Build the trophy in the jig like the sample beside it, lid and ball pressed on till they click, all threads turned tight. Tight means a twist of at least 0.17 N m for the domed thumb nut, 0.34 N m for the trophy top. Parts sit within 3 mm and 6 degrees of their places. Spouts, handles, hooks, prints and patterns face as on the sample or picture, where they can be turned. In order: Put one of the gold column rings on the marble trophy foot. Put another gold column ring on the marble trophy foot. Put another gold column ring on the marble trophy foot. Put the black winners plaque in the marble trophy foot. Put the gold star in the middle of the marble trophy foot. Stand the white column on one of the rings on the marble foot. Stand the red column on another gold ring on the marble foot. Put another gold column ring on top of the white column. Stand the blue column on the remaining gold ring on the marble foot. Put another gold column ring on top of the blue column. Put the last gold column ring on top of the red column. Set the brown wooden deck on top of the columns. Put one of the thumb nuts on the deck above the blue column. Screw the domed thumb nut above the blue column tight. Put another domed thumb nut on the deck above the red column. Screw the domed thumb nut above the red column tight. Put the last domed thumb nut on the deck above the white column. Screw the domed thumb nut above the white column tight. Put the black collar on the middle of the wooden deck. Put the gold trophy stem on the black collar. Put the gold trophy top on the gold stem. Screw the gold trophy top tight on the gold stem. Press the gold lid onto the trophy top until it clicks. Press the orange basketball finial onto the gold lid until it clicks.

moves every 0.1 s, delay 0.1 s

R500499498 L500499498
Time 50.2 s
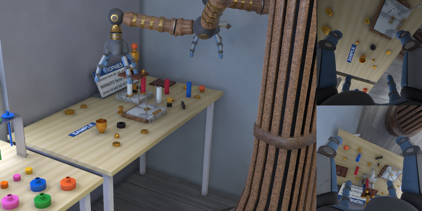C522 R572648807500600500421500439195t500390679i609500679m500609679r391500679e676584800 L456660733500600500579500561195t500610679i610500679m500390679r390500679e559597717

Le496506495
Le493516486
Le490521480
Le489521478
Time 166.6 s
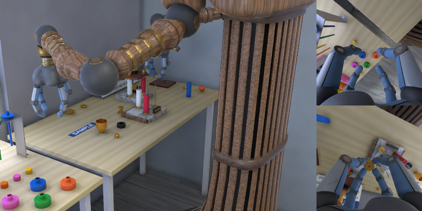C522 R500673781500600500418500443031t500475678i526500678m500526678r475500678e597595820 L407657612500600500563500578069t500545679i544500679m500456679r456500679e466596526

R461492471e448498494
R463494473500499501500e452500492
R470502478e462504491
R479508484500499501500
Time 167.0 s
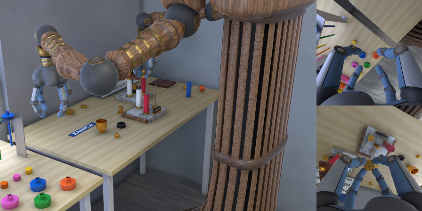C522 R484672770501600501419501442031t500475678i526500678m500526678r475500678e577595817 L407657612500600500563500578069t500545679i544500679m500456679r456500679e466596526

R490511491
R498512497
R502508500
hold
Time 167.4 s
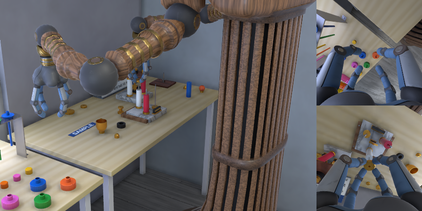C522 R481676767500600500419500442031t500475678i526500678m500526678r475500678e573598815 L407657612500600500563500578069t500545679i544500679m500456679r456500679e466595526

hold
hold
hold
hold
hold
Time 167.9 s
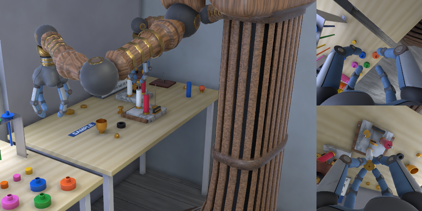C522 R481676767500600500419500442031t500475678i526500678m500526678r475500678e574598815 L407657612500600500563500578069t500545679i544500679m500456679r456500679e466595526

hold
Ri491501496m499491496r509499496
R501502501
R502504501
R502505500
R502505500
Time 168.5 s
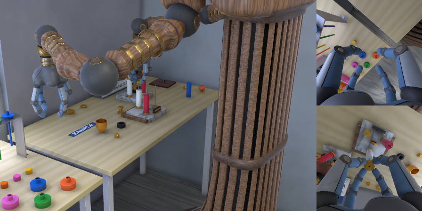C522 R481678768500600501419500442031t500475678i526500678m500526678r475500678e574599815 L407657612500600500563500578069t500545679i544500679m500456679r456500679e466595526

R502505500
R501505501
R501504501
R501502500
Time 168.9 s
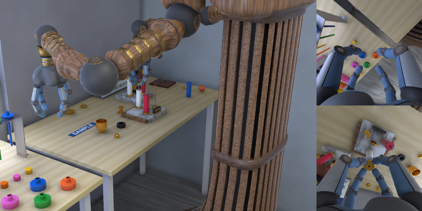C522 R481680768500600500419500442031t500475678i526500678m500526678r475500678e574600815 L407657612500600500563500578069t500545679i544500679m500456679r456500679e466595526

hold
hold
R502503500
R502507500
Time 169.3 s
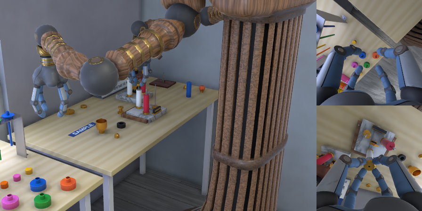C522 R481681768500600501419500442031t500475678i526500678m500526678r475500678e574601814 L407657612500600500563500578069t500545679i544500679m500456679r456500679e466595526

R502510500
R501511500
R501510500
R501508500e498502499
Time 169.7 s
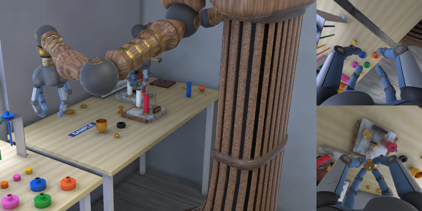C522 R481686768500600500419500442031t500475678i526500678m500526678r475500678e574604814 L407657612500600500563500578069t500545679i544500679m500456679r456500679e466595526

R502505500
hold
hold
hold
Rt500503498i495500498m500495498r505500498
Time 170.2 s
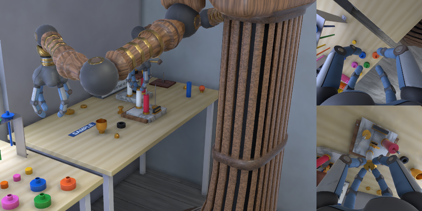C522 R481687768500600501419500442034t500474678i527500678m500527678r474500678e574604814 L407657612500600500563500578069t500545679i544500679m500456679r456500679e466596526

R501500500t500499500i499500500m500499500r501500500
Ri501500500m500501500r499500500
R501499500t500499500i502500500m500502500r498500500
Rt500498500i502500500m500502500r498500500
R501498500t500497500i503500500m500503500r497500500
R501493500t500497500
R502487501t500497500i502500500r497500500
R504479502i502500501m500502501
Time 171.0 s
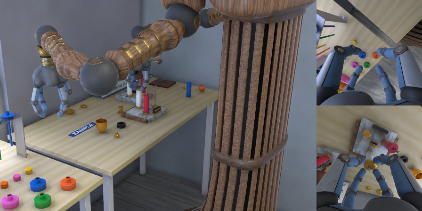C522 R481685768500600500419500442040t500470678i530500678m500530678r471500678e574602814 L407657612500600500563500578069t500545679i544500679m500456679r456500679e466596526

R507474505t500498501r498500501
R517476514e517485508
R528483524499501500500i501500500m500501500e531487510
R536490531r499500500e540492509
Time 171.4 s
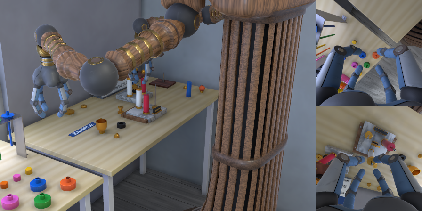C522 R486675772500600501419500442044t500468679i531500679m500531679r468500679e583597818 L407657612500600500563500578069t500545679i544500679m500456679r456500679e466595526

R539496533500502500500e544495507
R539499534e545495505
R539500534500502499500e544495503
R539500534e544494501
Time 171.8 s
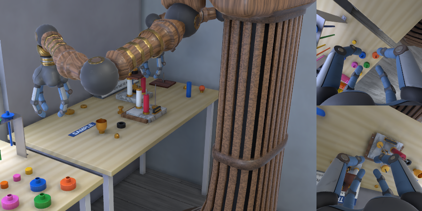C522 R502674787499600500417500444045t500468679i532500679m500532679r468500679e604594820 L407657612500600500563500578069t500545679i544500679m500456679r456500679e466596526

R539499534500501499500
R540499534500502500500
R540500534500502500500
R540500534500502499500e539492494
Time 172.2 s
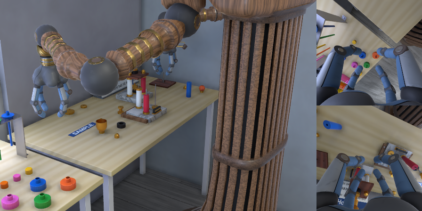C522 R519674802499600500416499446045t500468679i532500679m500532679r468500679e624593818 L407657612500600500563500578069t500545679i544500679m500456679r456500679e466596526

R539499534
R538499534500502500500
R539501533
R538503532e530494490
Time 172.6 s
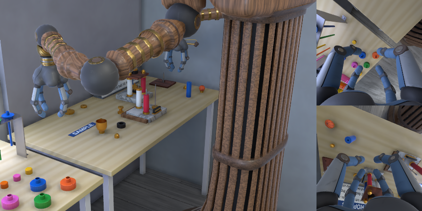C522 R533674815500600500415500448045t500468679i532500679m500532679r468500679e637590816 L407657612500600500563500578069t500545679i544500679m500456679r456500679e466596526

R536507530501502499500
R530516526
R523525520500501500500
R515531513
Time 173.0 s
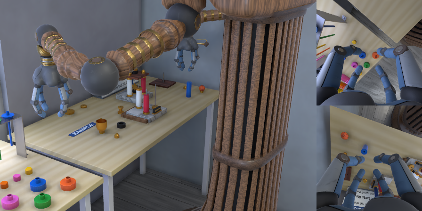C522 R550679829500600500414500450045t500468679i532500679m500532679r468500679e651592810 L407657612500600500563500578069t500545679i544500679m500456679r456500679e466596526

R508531506e499514497
R503525501
R501516500
R501508498
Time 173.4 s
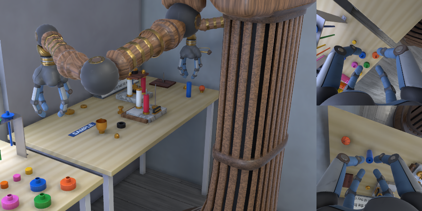C522 R553691832500600499414500450045t500468679i532500679m500532679r468500679e651596809 L407657612500600500563500578069t500545679i544500679m500456679r456500679e466595526

hold
hold
hold
R500499500
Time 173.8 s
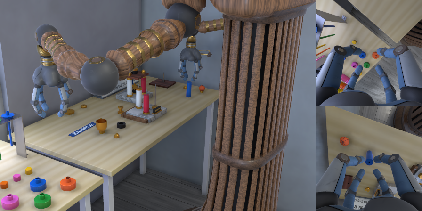C522 R553693832500600500413500450045t500468679i532500679m500532679r468500679e651597808 L407657612500600500563500578069t500545679i544500679m500456679r456500679e466596526

hold
hold
hold
R501505499t500502499i498500499m500498499r503500499
R501511499t500506498i493500497m500493497r508500497
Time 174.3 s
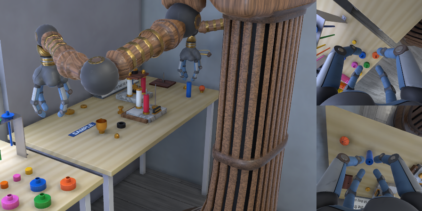C522 R552693832500600500413500450045t500468679i532500679m500532679r468500679e651597809 L407657612500600500563500578069t500545679i544500679m500456679r456500679e466596526

R500517500t500502499i498500499m500499499r502500499
R500520499t500504498i494500498m500494498r506500497
R501517499t500498501i503500502m500503502r497500502
R501511500i503500502
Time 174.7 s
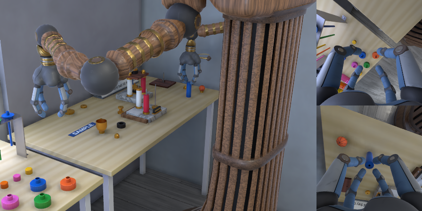C522 R552701832500600499414500450035t500472677i527500677m500527677r473500677e650603808 L407657612500600500563500578069t500545679i544500679m500456679r456500679e466596526

R501505499
hold
hold
hold
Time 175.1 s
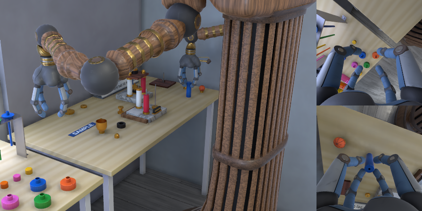C522 R552703832500600500413500450041t500470679i530500679m500531679r470500679e650603807 L407657612500600500563500578069t500545679i544500679m500456679r456500679e466596526

Rt500505500i495500500m500495500r505500500
Rt500510500i490500500m500490500
Rt500505500i495500500m500495500r506500500
Rt500505500i494500500m500495500r506500500
Rt500502499i496500498m500496498r504500498
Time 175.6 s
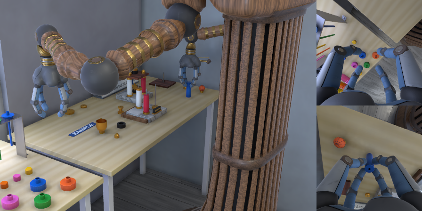C522 R552703832500600500413500450028t500477679i524500679m500524679r475500679e650603807 L407657612500600500563500578069t500545679i544500679m500456679r456500679e466596526

Rt500506497i490500495m500490495r509500495
Rt500509495i486500492m500485492r513500492
Rt500509495
R501496500t500509495i487500493
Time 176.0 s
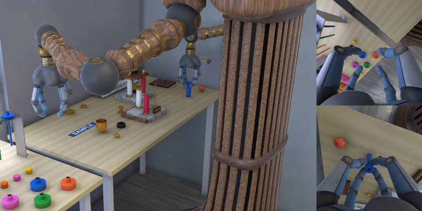C522 R552703832500600500413500450024t500479678i521500678m499522678r478499678e650603807 L407657612500600500563500578069t500545679i544500679m500456679r456500679e466596526

R501490500i486500493m501486493r512501493
R498481496t500509495r513501493e499489504
R492474489i486499492m501485492e497486506
R485470480500501500500t500510495i485499492e492488507
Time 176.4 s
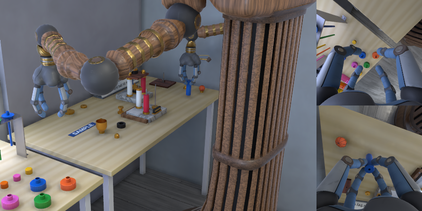C522 R552699831500600500413500450023t500479678i521500678m499522678r478499677e650601808 L407657612500600500563500578069t500545679i544500679m500456679r456500679e466596526

R478470471t500511494i483499491m501483491r515501492e486490509
R474472464t500512494i482500490m501482490r517501491
R472474462
R472475462500500500500
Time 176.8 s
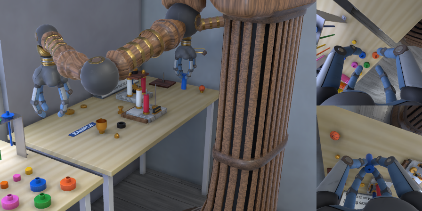C522 R542685817500600500413500451023t500479678i521500678m499522678r478499677e643596812 L407657612500600500563500578069t500545679i544500679m500456679r456500679e466596526

R472475463i482499490
R472475462e468493512
R472475462e464494511
R472475462499501500500e463495510
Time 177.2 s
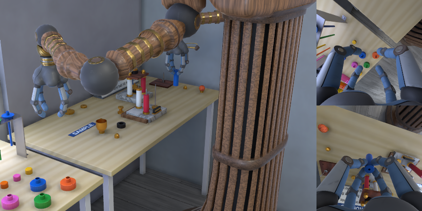C522 R529674801500600501413501451023t500479678i521500678m499522678r478500677e630594817 L407657612500600500563500578069t500545679i544500679m500456679r456500679e466596526

R472476463e460494509
R472476462e458494508
R472475463e456495506
R473476463e455495504
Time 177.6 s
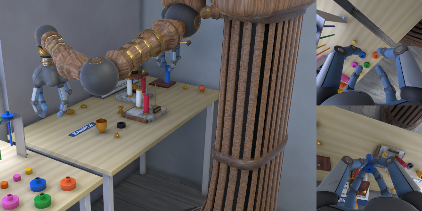C522 R516663784500600500412500452023t500479678i521500678m499522678r478500677e611591821 L407657612500600500563500578069t500545679i544500679m500456679r456500679e466596526

R474479464e454493502
R477486468e459495500
R482495476
R490504485t500512493m502482490r516501492
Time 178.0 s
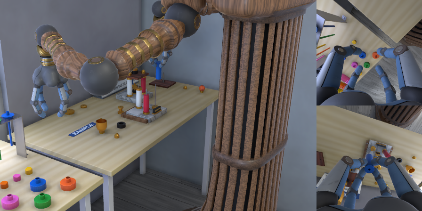C522 R505656770500600500412501452023t500479678i521500678m499522678r478500677e594589821 L407657612500600500563500578069t500545679i544500679m500456679r456500679e466595526

R497510494
R501510499
hold
hold
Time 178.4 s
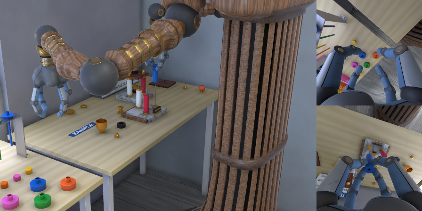C522 R503659767500600500412500452023t500479678i521500678m500522678r478500678e593591820 L407657612500600500563500578069t500545679i544500679m500456679r456500679e466595526

hold
hold
hold
R502500500500501500500
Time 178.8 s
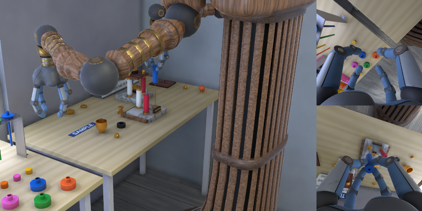C522 R503659767500600500412500452023t500479678i521500678m500522678r478500678e593591820 L407657612500600500563500578069t500545679i544500679m500456679r456500679e466595526

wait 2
R501499500
hold
R502500501
R502503501
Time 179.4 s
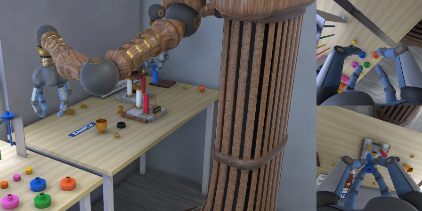C522 R503660767500600500412500452023t500479678i521500678m500522678r478500678e593591820 L407657612500600500563500578069t500545679i544500679m500456679r456500679e466595526

R503505500
R502505500499500500500
R502504500
R502505500
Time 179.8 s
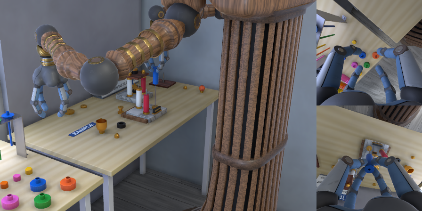C522 R503662767501600499412500453023t500479678i521500678m500522678r478500678e593593820 L407657612500600500563500578069t500545679i544500679m500456679r456500679e466595526

R501505500
R501504501
hold
hold
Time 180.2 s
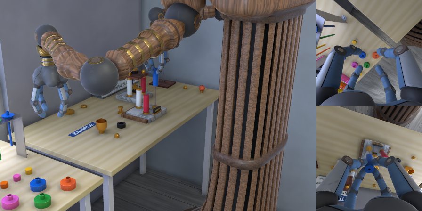C522 R503664767501600499412500452023t500479678i521500678m500522678r478500678e593594820 L407657612500600500563500578069t500545679i544500679m500456679r456500679e466595526

hold
R502503500m501481490r515501492
R501507500
R501514500
R501520500
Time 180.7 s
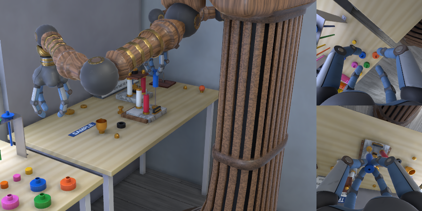C522 R503667767501600499412500452023t500479678i521500678m500522678r478500678e594596819 L407657612500600500563500578069t500545679i544500679m500456679r456500679e466595526

R502528500e500513497
R502534500e502515497
R502537500e501518495
R501536500e502519495
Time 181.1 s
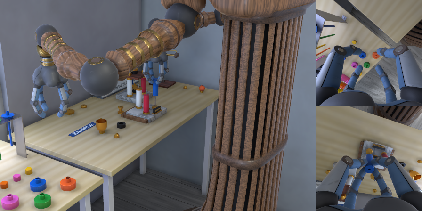C522 R503682767501600499412500453023t500479678i521500678m500522678r478500678e594603818 L407657612500600500563500578069t500545679i544500679m500456679r456500679e466595526

R501529500e500514496
R501521500e500511497
R502514500
R502509500
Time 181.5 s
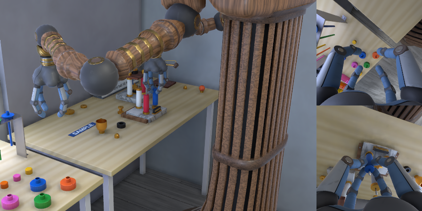C522 R503692767501600499412500452023t500479678i521500678m500522678r478500678e594608816 L407657612500600500563500578069t500545679i544500679m500456679r456500679e466596526

R501504500
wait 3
R501500500t500507496i490499494m501489494r508500496
Rt500501500i499500500m500499500r501500500
Rt500499500i501500500m500501500r499500500
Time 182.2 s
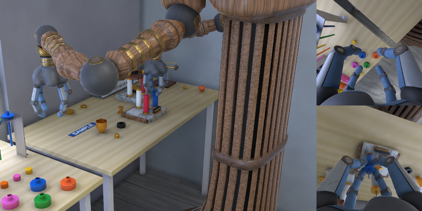C522 R503693767500600499412500452026t500478678i523500678m500524678r476500678e594609816 L407657612500600500563500578069t500545679i544500679m500456679r456500679e466596526

Rt500499500i501500500m500501500r499500500
R502499500t500498499i502500499m500502499r498500499
R502498500t500498500i502500500m500502500r498500500
R501493501t500492500i508500500m500508500r492500500
R501486501t500492501i508500501m500507501r493500501
R503474502
